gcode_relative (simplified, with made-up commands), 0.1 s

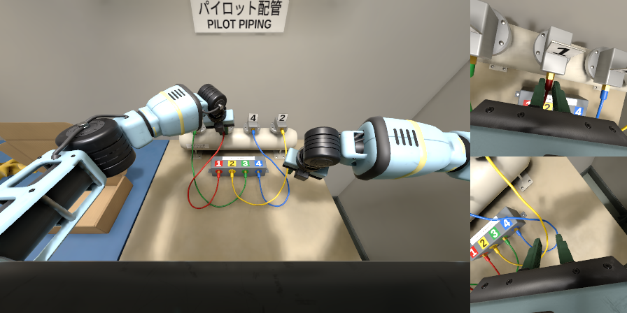R 458 -209 178, 36 -10 -93, -41 -91 -7, 29. L 678 50 183, 39 -11 -92, 0 -99 12, 16. Base. Head 0 47. Camera 133 0 610, 68 0 -73, 0 -100 0

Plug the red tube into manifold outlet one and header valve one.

T2 G91 G1 X0.0 Y0.0 Z0.0 A0.0 B0.0 C0.0 S32.6
